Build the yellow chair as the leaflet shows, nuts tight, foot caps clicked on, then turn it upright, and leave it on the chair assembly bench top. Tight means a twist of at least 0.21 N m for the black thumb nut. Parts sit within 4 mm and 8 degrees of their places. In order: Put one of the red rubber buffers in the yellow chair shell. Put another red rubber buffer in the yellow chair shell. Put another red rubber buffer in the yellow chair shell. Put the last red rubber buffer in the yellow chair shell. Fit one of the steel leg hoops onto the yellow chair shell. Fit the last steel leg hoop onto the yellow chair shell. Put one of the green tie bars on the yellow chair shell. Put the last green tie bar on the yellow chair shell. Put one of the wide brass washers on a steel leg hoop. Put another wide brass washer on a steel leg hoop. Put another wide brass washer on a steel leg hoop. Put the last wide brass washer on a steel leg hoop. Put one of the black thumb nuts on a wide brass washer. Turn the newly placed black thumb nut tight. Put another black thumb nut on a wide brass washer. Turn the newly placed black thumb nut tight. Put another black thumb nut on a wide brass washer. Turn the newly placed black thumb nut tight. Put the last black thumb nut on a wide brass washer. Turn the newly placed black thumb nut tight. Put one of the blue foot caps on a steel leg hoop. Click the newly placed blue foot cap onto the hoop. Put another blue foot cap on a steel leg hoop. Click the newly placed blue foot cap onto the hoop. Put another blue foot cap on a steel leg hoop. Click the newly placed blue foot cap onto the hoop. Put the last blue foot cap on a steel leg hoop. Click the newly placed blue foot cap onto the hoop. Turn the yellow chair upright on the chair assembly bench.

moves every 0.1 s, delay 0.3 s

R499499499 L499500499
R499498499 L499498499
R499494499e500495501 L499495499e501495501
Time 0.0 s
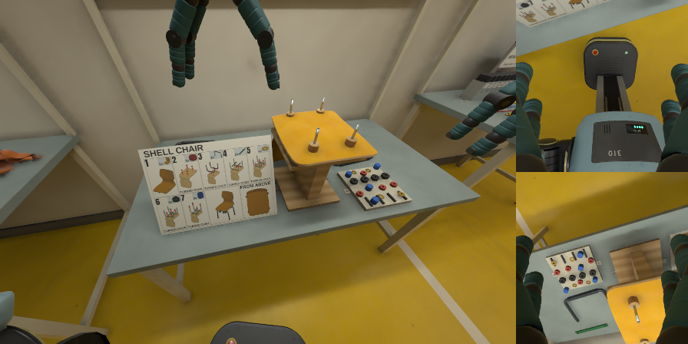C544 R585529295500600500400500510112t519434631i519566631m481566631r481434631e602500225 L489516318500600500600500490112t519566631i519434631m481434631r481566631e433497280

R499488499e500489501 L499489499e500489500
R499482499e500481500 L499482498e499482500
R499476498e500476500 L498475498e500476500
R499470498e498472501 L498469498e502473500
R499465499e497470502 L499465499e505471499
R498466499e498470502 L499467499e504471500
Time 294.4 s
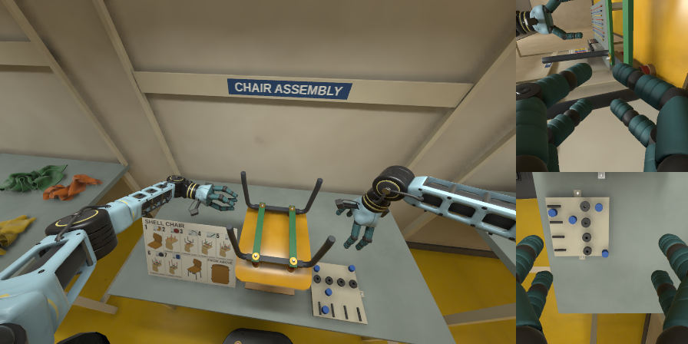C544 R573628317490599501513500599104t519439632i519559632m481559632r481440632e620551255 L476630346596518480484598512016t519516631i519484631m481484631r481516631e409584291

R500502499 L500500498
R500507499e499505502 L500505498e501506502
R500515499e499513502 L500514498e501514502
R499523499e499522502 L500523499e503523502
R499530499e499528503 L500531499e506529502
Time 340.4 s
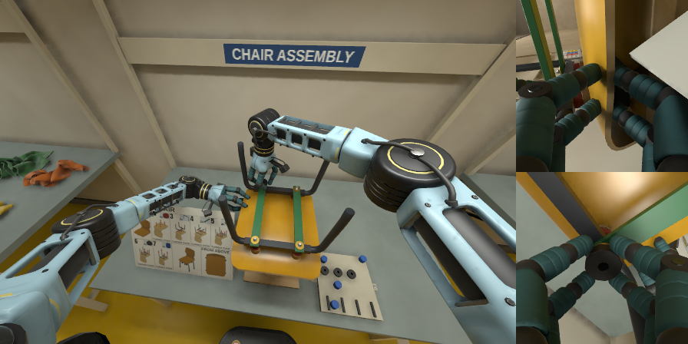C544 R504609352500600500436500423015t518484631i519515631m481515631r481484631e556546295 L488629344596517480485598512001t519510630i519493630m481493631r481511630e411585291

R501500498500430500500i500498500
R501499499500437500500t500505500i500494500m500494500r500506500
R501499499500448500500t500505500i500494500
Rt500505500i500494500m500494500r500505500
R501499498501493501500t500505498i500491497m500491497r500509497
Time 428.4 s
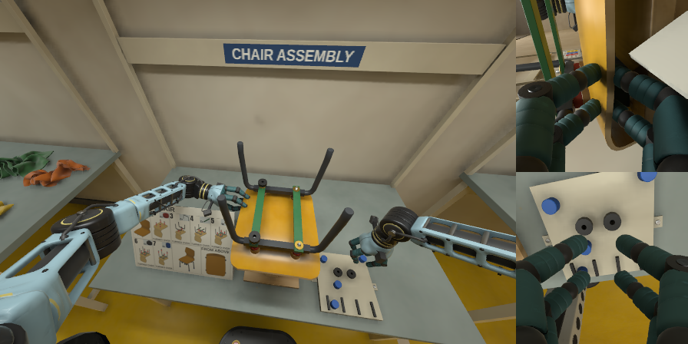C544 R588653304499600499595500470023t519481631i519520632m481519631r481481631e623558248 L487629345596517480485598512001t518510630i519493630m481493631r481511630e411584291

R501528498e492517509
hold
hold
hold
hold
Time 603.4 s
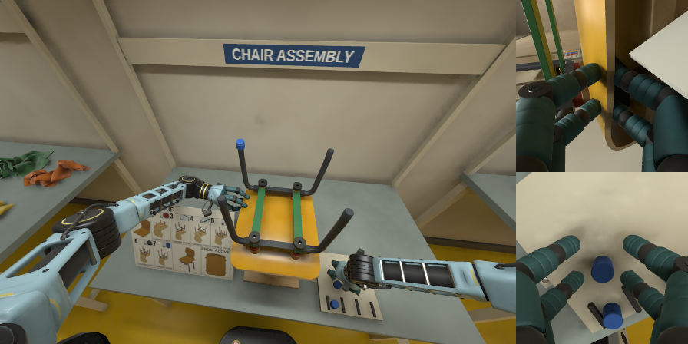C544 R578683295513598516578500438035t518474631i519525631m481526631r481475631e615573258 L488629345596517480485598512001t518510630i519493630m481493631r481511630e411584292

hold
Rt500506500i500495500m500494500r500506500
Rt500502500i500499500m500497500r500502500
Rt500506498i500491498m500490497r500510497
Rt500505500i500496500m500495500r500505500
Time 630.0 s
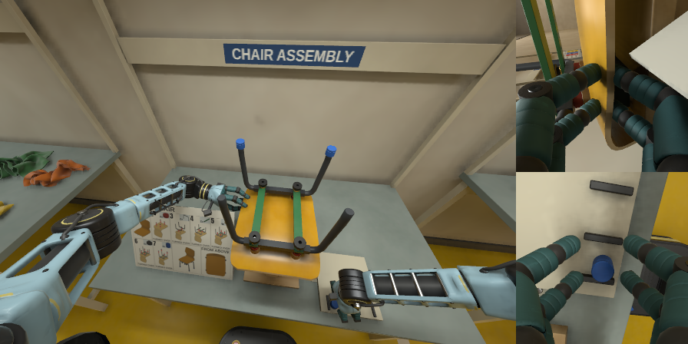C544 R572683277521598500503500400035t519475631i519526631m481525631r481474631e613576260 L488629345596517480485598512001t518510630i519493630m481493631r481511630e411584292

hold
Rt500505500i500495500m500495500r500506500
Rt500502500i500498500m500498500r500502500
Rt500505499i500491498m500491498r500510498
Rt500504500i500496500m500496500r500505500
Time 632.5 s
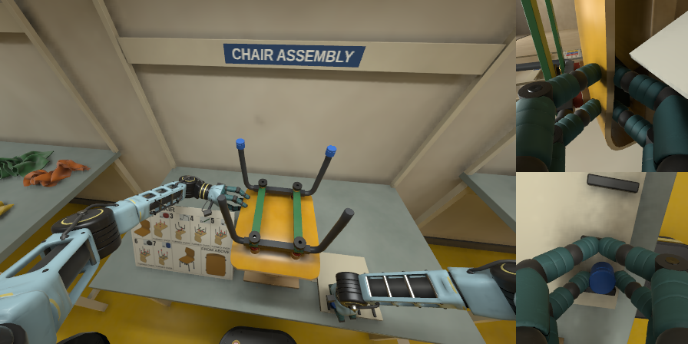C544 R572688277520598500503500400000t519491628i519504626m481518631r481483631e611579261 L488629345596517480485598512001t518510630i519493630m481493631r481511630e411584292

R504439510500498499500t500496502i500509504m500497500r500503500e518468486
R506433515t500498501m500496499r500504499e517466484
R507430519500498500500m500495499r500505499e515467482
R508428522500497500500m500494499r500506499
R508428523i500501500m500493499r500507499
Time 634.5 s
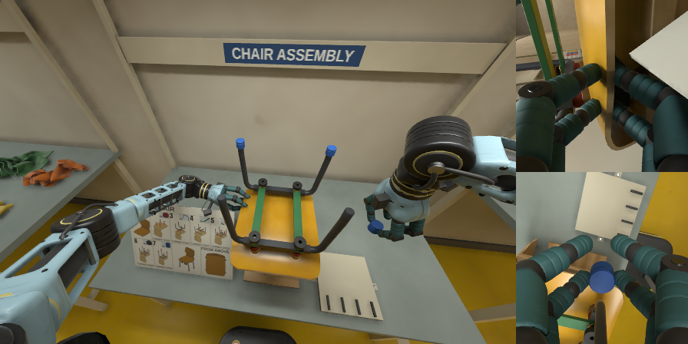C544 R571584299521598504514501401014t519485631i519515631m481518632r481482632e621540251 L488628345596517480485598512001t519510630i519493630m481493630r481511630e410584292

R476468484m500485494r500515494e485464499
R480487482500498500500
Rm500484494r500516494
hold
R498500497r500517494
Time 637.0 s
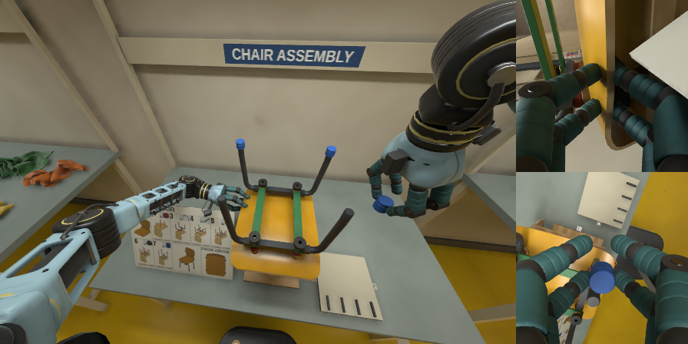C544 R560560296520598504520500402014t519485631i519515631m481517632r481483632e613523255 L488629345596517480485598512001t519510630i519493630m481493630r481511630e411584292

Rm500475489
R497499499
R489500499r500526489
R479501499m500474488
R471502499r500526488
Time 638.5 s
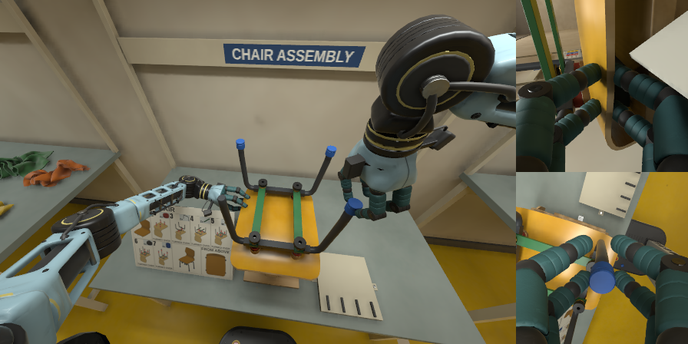C544 R548563296520598504520500402014t519485631i519515631m481517632r481483632e606518263 L488629345596517480485598512001t519510630i519493630m481493630r481511630e411584292

R500511498m500470485
R500509498
Rr500530484
R500501498500499500500m500469485
Rm500469484
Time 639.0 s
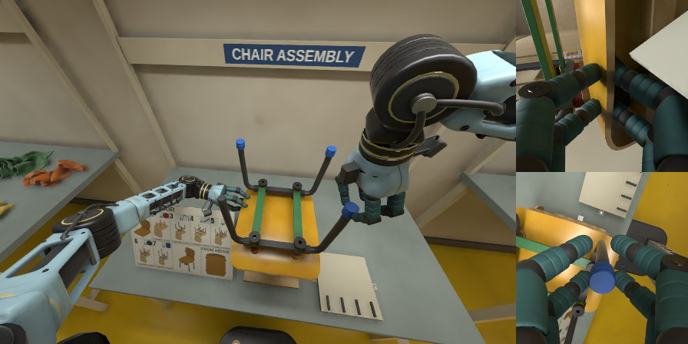C544 R548566296520598504520500402014t519485631i519515631m481517632r481483632e606519263 L488629345596517480485598512001t519510630i519493630m481493630r481511630e411584292

hold
R500500498500500500500m500468484r500531483
hold
Rm500468483
Rt500490500i500510500m500477487r500522487
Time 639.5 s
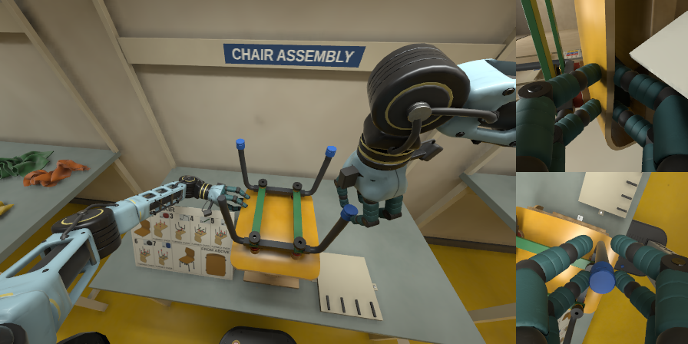C544 R548567296520598504521500402014t519485631i519515631m481517632r481483632e606520263 L488629345596517480485598512001t519510630i519493630m481493630r481511630e411584291

Rm500479487r500520487
Rm500480488r500519487
R500499499m500482490r500518489
Rm500483491r500517491
Rm500485492r500516492
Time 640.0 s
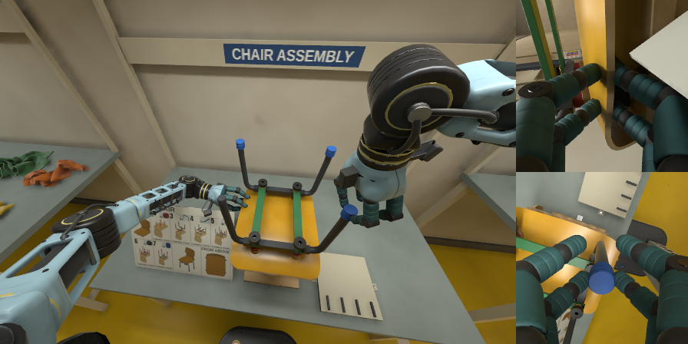C544 R548568296520598504521500402028t519477631i519522631m481517630r481482630e606520263 L488629345596517480485598512001t519510630i519493630m481493630r481511630e411584292

Rm500486493r500515494
Rm500487494r500514495 Lt499474484m500534476
Rm500488495r500512496
Rm500489496r500511497
Rm500491497r500510497
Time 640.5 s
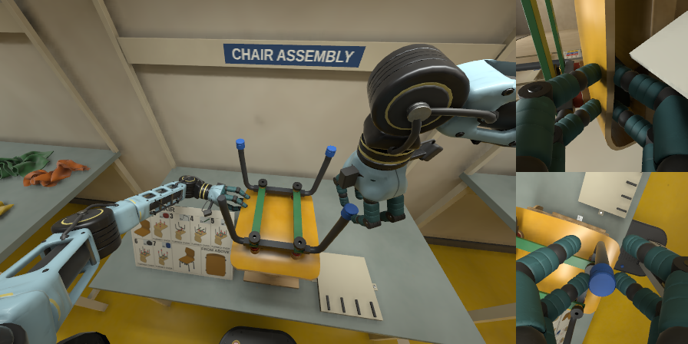C544 R548567296520598504521500402034t519475631i519525631m481517629r481482628e606520263 L488629345596517480485598512001t519510630i519493630m481493630r481511630e411584292

Rm500492498r500509498
R500499498m500493499r500508499
R500493498m500494499r500506499e498495498
R500485499m500495499r500505499
R500480501m500497499r500504499
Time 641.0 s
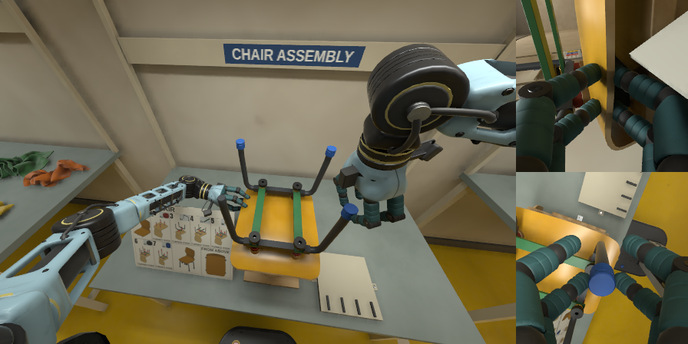C544 R548567296520598504521500402034t519475631i519525631m481518629r481482629e606520263 L488629345596517480485598512001t518510630i519493630m481493630r481511630e411584292

R499480504m500498500r500503500
R497486510m500499500r500501500
R497493515m500500501r500501500
R497500515m500501500r500499500
R497506511m500502500r500498500
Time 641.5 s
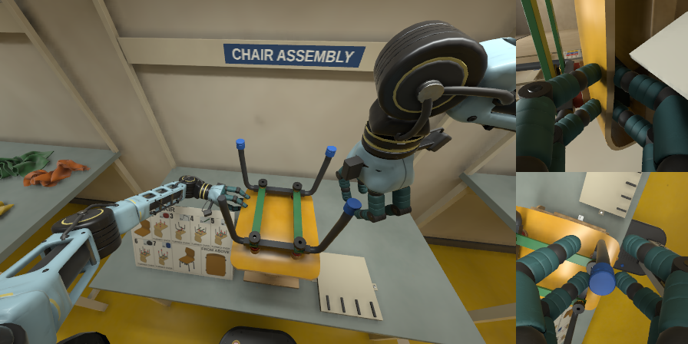C544 R548563297520598504521500402034t519475631i519525631m481519630r481482630e606518263 L488629345596517480485598512001t518510630i519493630m481493630r481511630e411584292

R498510506m500502500r500497501
R499512502m500503501r500496501
R500514500m500504501r500496501
R500514498
R500510498m500502500r500498500
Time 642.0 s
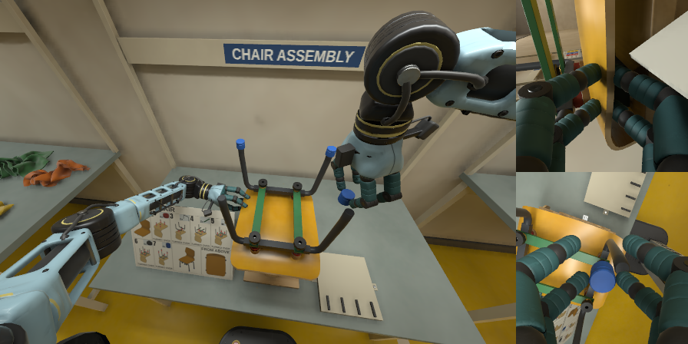C544 R546562302520598504521500402034t519475631i519525631m481521630r481480630e603518265 L488629345596517480485598512001t518510630i519493630m481493630r481511630e411584292

hold
R500507499m500503501r500499500
Rm500504502
hold
Rm500505503
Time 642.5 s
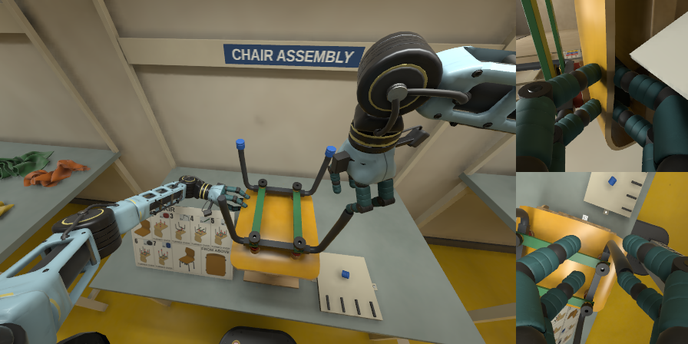C544 R546566302520598504521499402034t519475631i519525631m481522629r481476631e603519266 L487629345596517480485598512001t518510630i519493630m481494630r481511630e411585292

Rm500505504
hold
Rm500506504
hold
R500505499m500507504
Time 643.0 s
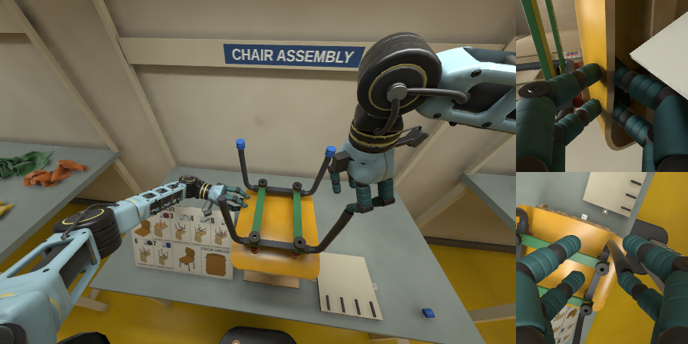C544 R546566303520598503521499402034t519475631i519525631m481523629r481475631e604519266 L488629345596517480485598512001t518510630i519493630m481493630r481511630e411585292

R500501499m500508504
R500496499
R500491499m500508503
R500487497m500508502
R501486493m500504500
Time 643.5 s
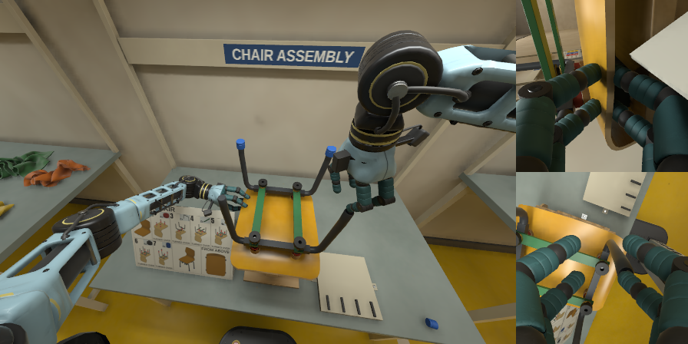C544 R546565303520598503521499402034t519475631i519525631m481523631r481475631e604519266 L488629345596517480485598512001t518510630i519493630m481493630r481511630e411585292

R502489489m500497498
R504493484m500495498
R504498482
R503505484e506500493
R502512489m500499499
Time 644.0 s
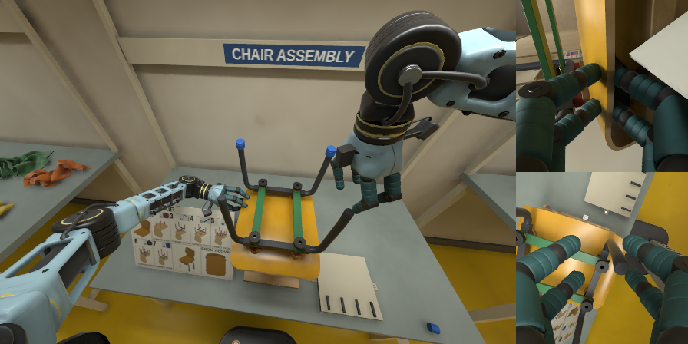C544 R547561301520598504521500402034t519475631i519525631m481530633r481475631e603518265 L488629345596517480485598512001t518510630i519493630m481493630r481511630e411584292

R501517494
R501519497
R500514498
R500508498
hold
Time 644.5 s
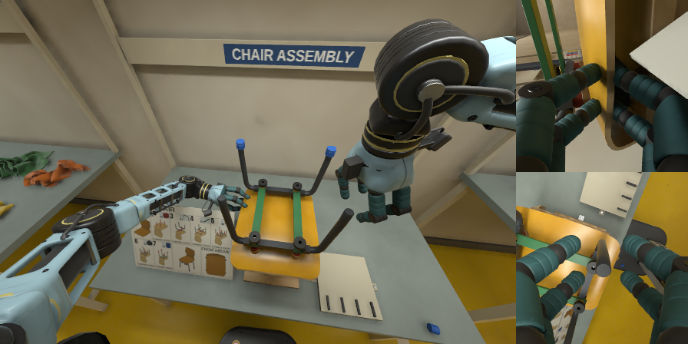C544 R548563297520598505521500402034t519475631i519525631m481525631r481475631e606518263 L488629345596517480485598512001t518510630i519493630m481493630r481511630e411584292

Rt500506500i500494500m500494500r500505500
Rt500510500m500490500
Rt500505500i500494500m500495500r500505500
Rt500505500i500494500m500495500r500505500
Rm500497500r500505500
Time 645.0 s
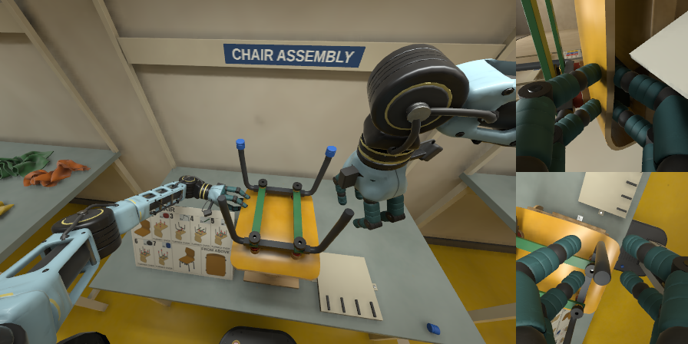C544 R548567296520598504521500402032t519476631i519524631m481524631r481476631e606519263 L488629345596517480485598512001t518510630i519493630m481493630r481511630e411584292

Rt500505498i500492497m500492497r500508497
Rt500501500i500498500m500498500r500502500
R500496499
R500494499i500502501m500500501
R500494498r500501500
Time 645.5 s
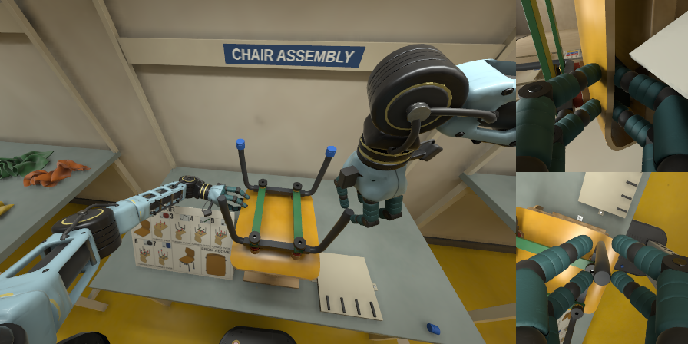C544 R548568296520598504521500402013t519485631i519515631m481516631r481484631e606520263 L488629345596517480485598512001t518510630i519493630m481493630r481511630e411584292

R500496498
hold
hold
hold
hold
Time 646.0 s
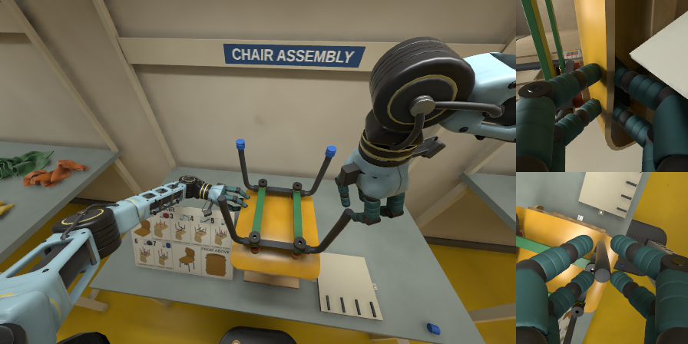C544 R548566296520598504521500402014t519485631i519515631m481515631r481485631e606519263 L488629345596517480485598512001t518510630i519493630m481493630r481511630e411584292

hold
R501500499
hold
hold
hold
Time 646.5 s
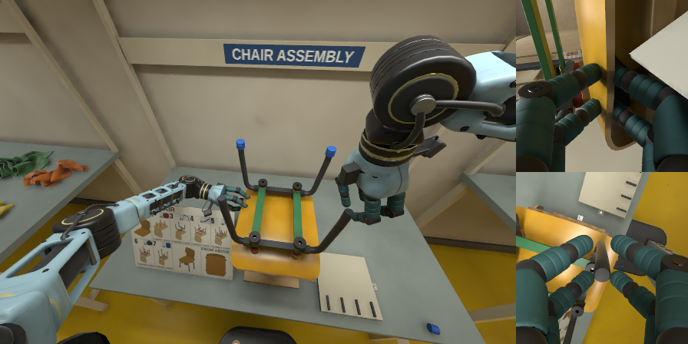C544 R548566296520598504521500402014t519485631i519515631m481515631r481485631e606519263 L488629345596517480485598512001t518510630i519493630m481493630r481511630e411584292

hold
hold
hold
hold
hold
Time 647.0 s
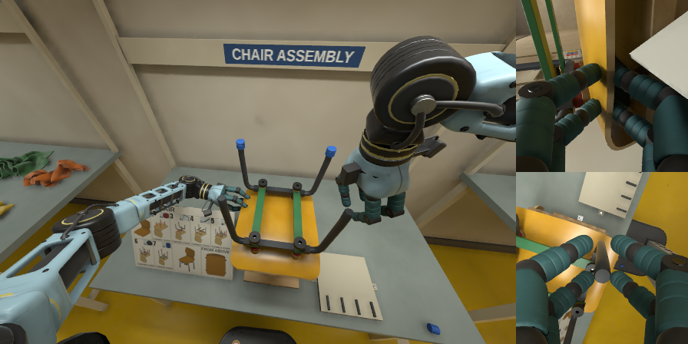C544 R548566296520598504521500402014t519485631i519515631m481515631r481485631e606519263 L488629345596517480485598512001t518510630i519493630m481493630r481511630e411584292

hold
hold
hold
hold
hold
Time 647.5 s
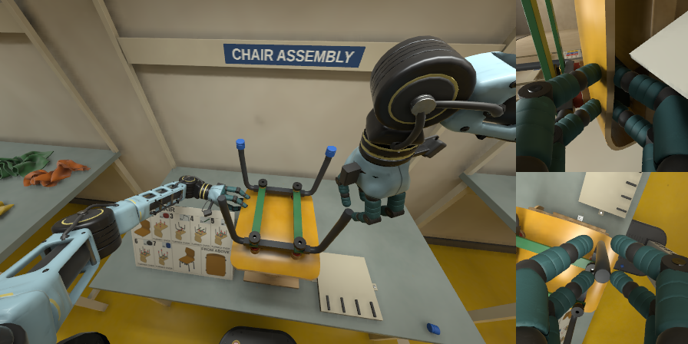C544 R548566296520598504521500402014t519485631i519515631m481515631r481485631e606519263 L488629345596517480485598512001t518510630i519493630m481493630r481511630e411584292

hold
hold
hold
hold
hold
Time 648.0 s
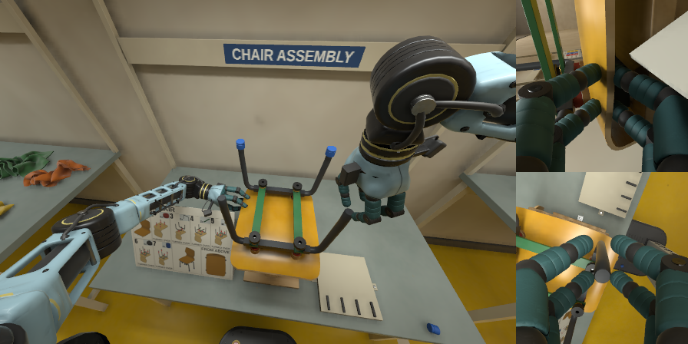C544 R548566296520598504521500402014t519485631i519515631m481515631r481485631e606519263 L488629345596517480485598512001t518510630i519493630m481493630r481511630e411584292

hold
hold
hold
hold
hold
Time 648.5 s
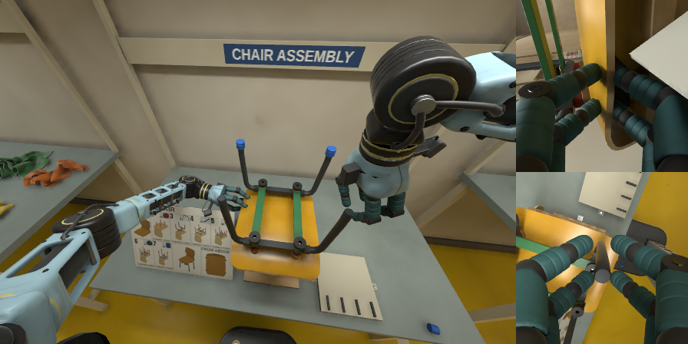C544 R548566296520598504521500402014t519485631i519515631m481515631r481485631e606519263 L488629345596517480485598512001t518510630i519493630m481493630r481511630e411584292

hold
hold
hold
Rt500492500i500508500m500508500r500492500
hold
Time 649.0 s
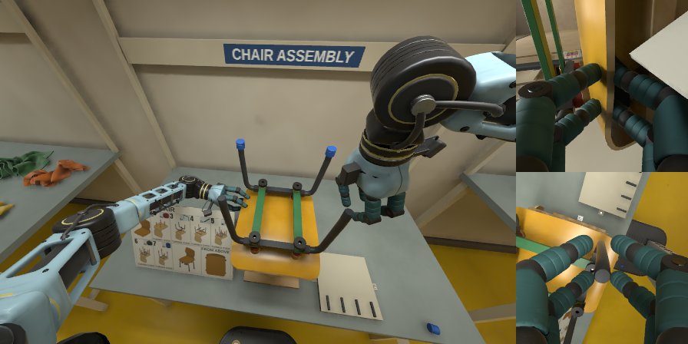C544 R548566296520598504521500402014t519485631i519515631m481515631r481485631e606519263 L488629345596517480485598512001t518510630i519493630m481493630r481511630e411584292

hold
hold
hold
hold
hold
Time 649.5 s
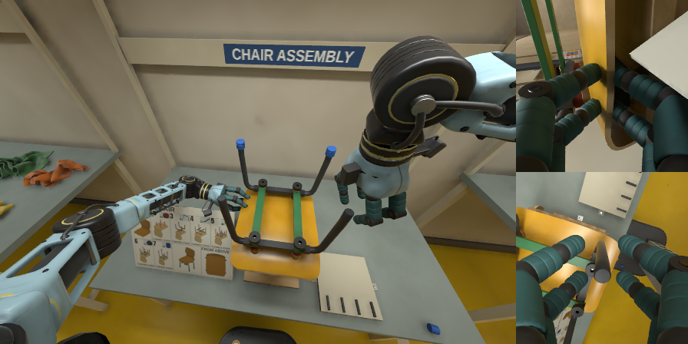C544 R548566296520598504521500402028t519478631i519522631m481522631r481478631e606519263 L488629345596517480485598512001t518510630i519493630m481493630r481511630e411584292

hold
R502491499500501500500
R506486499500502500500t500499500i500501500m500501500r500499500
R517499499500506501500
R529521499499511502500t500498500i500502500m500502500r500498500
